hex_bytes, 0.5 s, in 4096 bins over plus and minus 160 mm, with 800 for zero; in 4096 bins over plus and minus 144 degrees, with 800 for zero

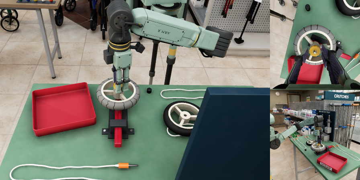R -26 546 624, 0 100 0, 43 0 -90, 42. Camera 670, 4 68 73, 100 -6 0

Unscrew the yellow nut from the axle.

7FE7FC8067FA800804C15
